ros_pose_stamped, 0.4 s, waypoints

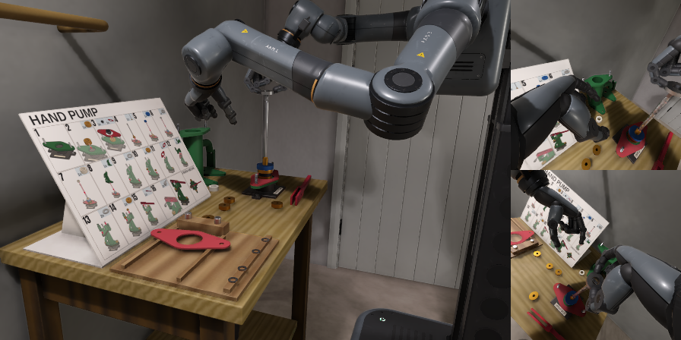R 482 146 260, -11 10 -99, 95 31 -7, 17, tips 18 23 108, 26 68 109, 6 44 67, -13 41 60. L 545 283 210, -19 -61 -77, -96 29 0, 37, tips 16 -10 123, 27 -82 125, 6 -44 75, -13 -40 67. Base. Camera 98 1086 326, 39 -88 -26, -91 -41 1
right_pose: {position: {x: 0.4819, y: 0.1463, z: 0.2602}, orientation: {x: -0.586, y: -0.807, z: -0.008, w: 0.071}}
right_gripper: {position: 0.0167}
right_thumb: {thumb_x: 0.0175, thumb_y: 0.0230, thumb_z: 0.1077}
right_index: {index_x: 0.0259, index_y: 0.0685, index_z: 0.1091}
right_middle: {middle_x: 0.0056, middle_y: 0.0438, middle_z: 0.0668}
right_ring: {ring_x: -0.0134, ring_y: 0.0414, ring_z: 0.0595}
left_pose: {position: {x: 0.5446, y: 0.2832, z: 0.2101}, orientation: {x: 0.558, y: -0.756, z: 0.204, w: 0.274}}
left_gripper: {position: 0.0366}
left_thumb: {thumb_x: 0.0164, thumb_y: -0.0098, thumb_z: 0.1234}
left_index: {index_x: 0.0267, index_y: -0.0820, index_z: 0.1251}
left_middle: {middle_x: 0.0056, middle_y: -0.0439, middle_z: 0.0745}
left_ring: {ring_x: -0.0131, ring_y: -0.0403, ring_z: 0.0667}
base: {forward: 0.0000, left: 0.0000, turn_left: 0.000}

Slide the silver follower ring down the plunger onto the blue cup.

right_pose: {position: {x: 0.4813, y: 0.1488, z: 0.2521}, orientation: {x: -0.582, y: -0.806, z: -0.044, w: 0.098}}
right_gripper: {position: 0.0138}
right_thumb: {thumb_x: 0.0183, thumb_y: 0.0243, thumb_z: 0.1068}
right_index: {index_x: 0.0259, index_y: 0.0649, index_z: 0.1079}
right_middle: {middle_x: 0.0056, middle_y: 0.0438, middle_z: 0.0669}
right_ring: {ring_x: -0.0135, ring_y: 0.0417, ring_z: 0.0588}
left_pose: {position: {x: 0.5445, y: 0.2828, z: 0.2103}, orientation: {x: 0.558, y: -0.756, z: 0.204, w: 0.274}}
left_thumb: {thumb_x: 0.0166, thumb_y: -0.0098, thumb_z: 0.1235}
left_index: {index_x: 0.0271, index_y: -0.0821, index_z: 0.1251}
left_middle: {middle_x: 0.0056, middle_y: -0.0439, middle_z: 0.0746}
left_ring: {ring_x: -0.0131, ring_y: -0.0403, ring_z: 0.0668}
